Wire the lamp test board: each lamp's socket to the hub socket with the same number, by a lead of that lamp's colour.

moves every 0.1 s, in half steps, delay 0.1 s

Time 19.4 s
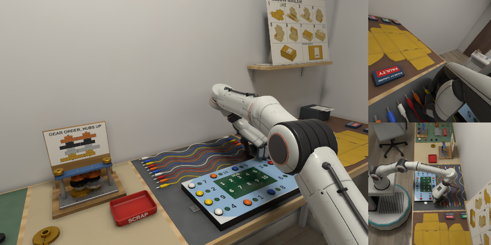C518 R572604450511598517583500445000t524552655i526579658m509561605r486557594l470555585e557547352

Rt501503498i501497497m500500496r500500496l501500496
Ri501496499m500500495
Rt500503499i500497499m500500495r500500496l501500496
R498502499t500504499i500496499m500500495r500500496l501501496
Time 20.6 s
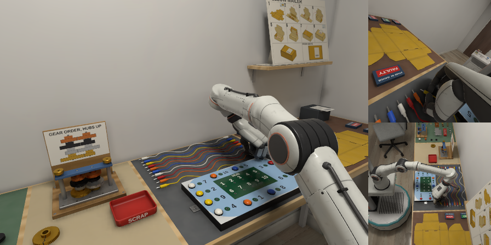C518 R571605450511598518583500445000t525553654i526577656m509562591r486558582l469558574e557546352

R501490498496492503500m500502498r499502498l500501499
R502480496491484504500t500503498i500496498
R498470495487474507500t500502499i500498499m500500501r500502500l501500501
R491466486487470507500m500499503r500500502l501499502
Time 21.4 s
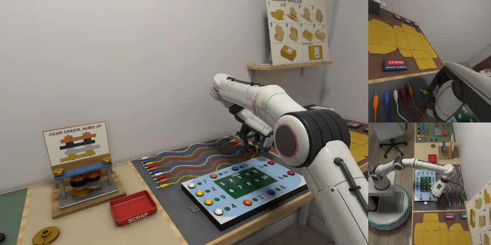C518 R568596445501600504596500473000t524553654i526577656m509563592r486560582l469558574e557539346

R467470463483468502500i501494497m500501498
R469472464482468500500l500501499
R469472464482470500500t501506497
R469472464482470500500
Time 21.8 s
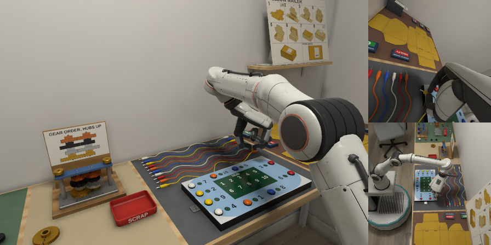C518 R561590437500600492600500497000t524553654i526577657m509564590r486561580l469559573e556532339

R471474465483470498500t501505498i501495498r499501499
R469474464483468498500i501496498
R469478464484468496500i501495498
R469478464484468496500t501506497i501495497
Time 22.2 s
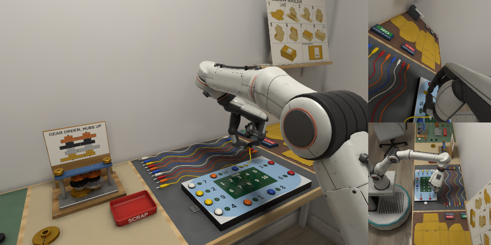C518 R554584429505598479598500521000t525553655i527577657m509564589r485561579l468560572e554528334

R469480464483470493500i501494497
R468482466483470493500t500506498
R468486466486470493500t500505498i500495497
R469488464486470493500t500503499i500497499
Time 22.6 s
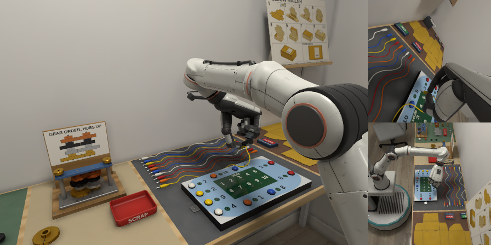C518 R547580421515594469590500544000t525553655i527577657m509564589r485561579l468560572e552525328

R467488463486468493500t500504498i500497498m500500501r500499501l501499501
R469490464487468491500t500503499m500499503r500499502l502499502
R467492463488468489500m500499504r500499503l502498503
R467494463488470489500l501499502
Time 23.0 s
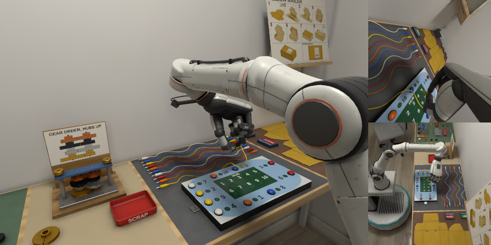C518 R541578413529589465577500564000t524553655i526577657m509564590r485560581l469559573e551522321

R467496463489470487500m500500502r500499502l501499502
R469498464489468487500
R467500463490468488500m500500501
R467500463491470486500
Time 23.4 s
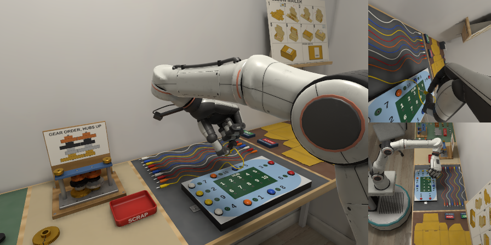C518 R534576405547582466559500581000t524553655i526577657m509563594r486559584l469557576e549519314

R467502463492470485500
R467502463492468485500m500500501
R468500461494470486500
R468502461496470487500
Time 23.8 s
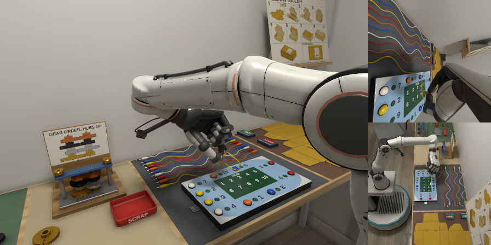C518 R528577398563573474538500593000t524553655i526577657m509563594r486559584l469557576e549517308

R470504462496470487500
R473512466497468485500
R480522474497470485500
R489534483498472486500
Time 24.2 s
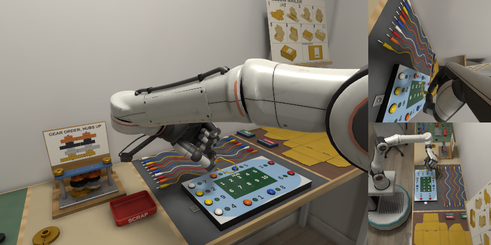C518 R521578391576564489514499599000t524553655i526577657m509562595r486559584l469557576e550515301

R497540492499474488500
R502536496500480491500
R501524498501488494500t501504498i501496498m500500499r500501499l500501499
R500510500t501503498m500501498r500501498
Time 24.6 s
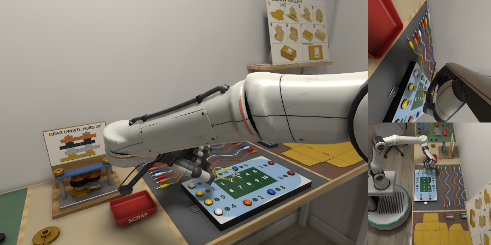C518 R520585390583555504495500600000t524553655i526577657m509562595r486559584l469557576e551514297

R503502499t501503499i501497499m500500499r500500499
Ri500497498l501500500
Rt500503499m500500501r500499501l501499501
hold
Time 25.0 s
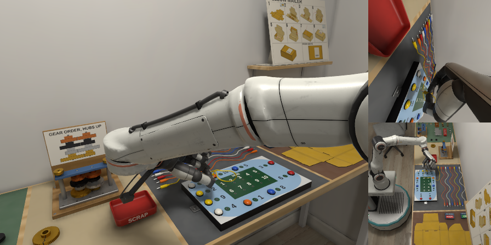C518 R520587390584554506493500600000t525553655i526577657m509563593r486559583l469558575e551514297

hold
hold
hold
R502498501
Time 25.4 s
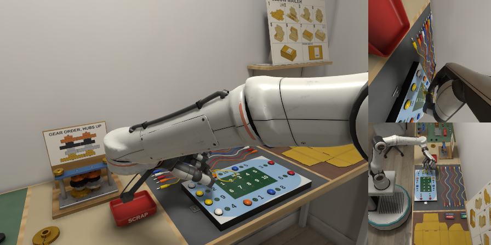C518 R520587390584555506493500600000t524553655i526577657m510563594r486559584l469557576e551514297

R504498502
hold
hold
hold
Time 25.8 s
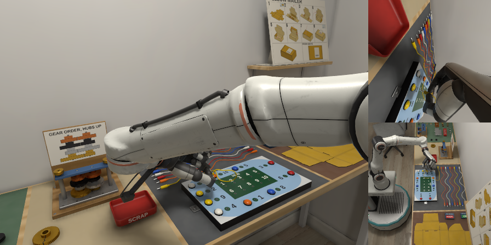C518 R520586390584555506493500600000t524553655i526577657m510563594r486559584l469557576e551514297

hold
hold
hold
hold
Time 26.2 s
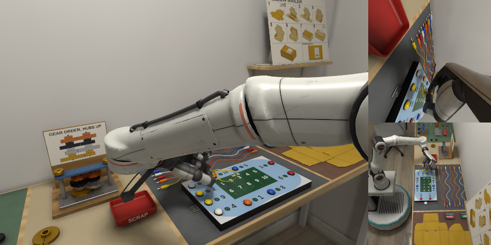C518 R520586390584555506493500600000t524553655i526577657m510563594r486559584l469557576e551514297

hold
hold
hold
hold
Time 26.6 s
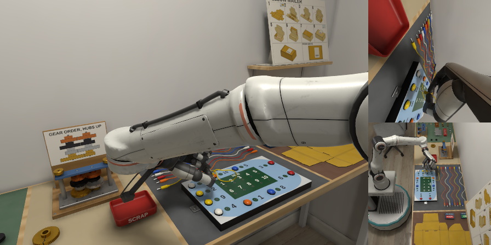C518 R520586390584555506493500600000t524553655i526577657m510563594r486559584l469557576e551514297

hold
R501504498499500497500
R499508497498500495500
R498510499498500495500
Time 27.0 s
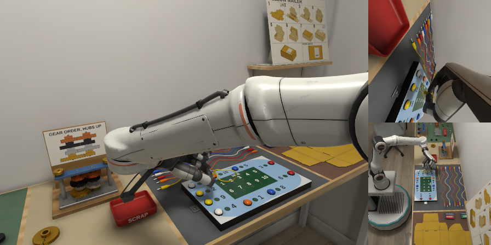C518 R520587390584554506493500600000t524553655i526577657m510563594r486559584l469557576e551514297

R498510499498500495500
R501510498
R501510498
R501510498
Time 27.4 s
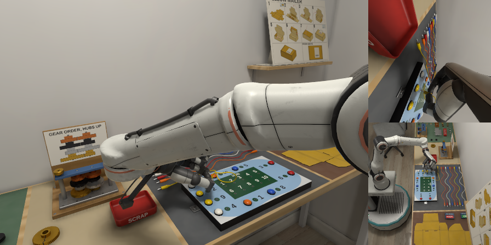C518 R519589390586551505493501600000t524553655i526577657m510563594r486559584l469557576e549515299

R500508500
R498502499499500502500
R494498499500500504500
R492498498500500504500
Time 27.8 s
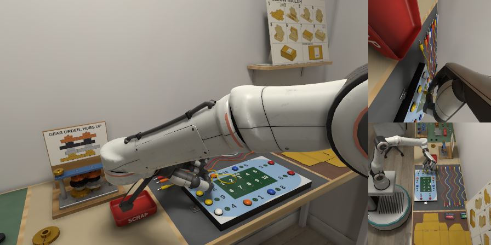C518 R519591390586551505493502600000t524553655i526577657m510563594r486559584l469557576e548515299

R492498498500500504500
hold
hold
hold
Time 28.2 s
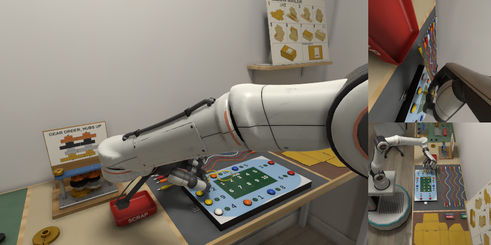C518 R517591390584553505493501600000t524553655i526577657m510563594r486559584l469557576e548515299

hold
hold
hold
hold
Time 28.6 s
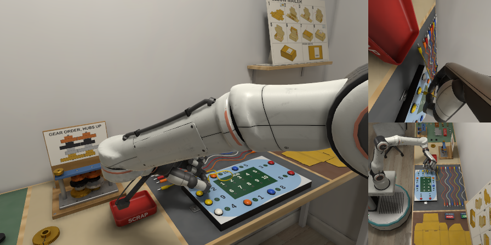C518 R517591390584554505493501600000t524553655i526577657m510563594r486559584l469557576e548515299

R502500496513500505500
R501500494526500507500t501505498i501495497m500500501
R503504495521500504500t501507497i501492496m500500499r500501499l501501499
R504508497t501510496i502490495m500500497r500502498l500501498
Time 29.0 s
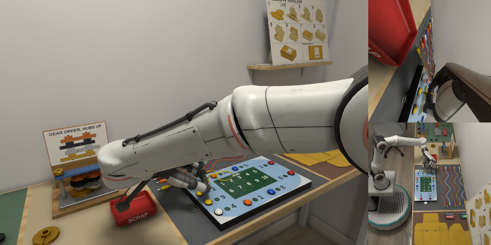C518 R517591389583555510493492599000t524553655i526577657m510563594r486559584l469557576e549514298

R503510499t502511495i502489494m500501496r500501497
R503510499t503513494i503487493r500501497l500501498
Rt503514493i503486491
R503504499500500500500t503515492i503484490m500500499
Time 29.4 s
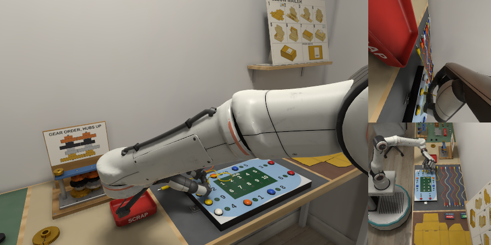C518 R517592389583555512493488599000t523554655i526577657m510564590r486560581l469558574e549514298

Rl500501499
Rr499501499
hold
hold
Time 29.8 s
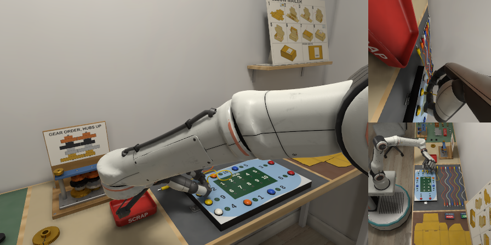C518 R517593389583555512493488599000t523554654i530577657m510564590r486561580l468560572e548514298

hold
hold
Rt504514493
hold
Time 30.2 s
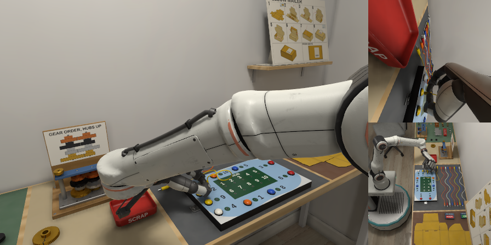C518 R517593389583555512493488599000t523554654i530577657m510564590r485561579l468560572e548514298

Rt505515492i500483488
Rt505517491i500481487
R503500499m500500499
R502502501t505514493i503485491r500500499
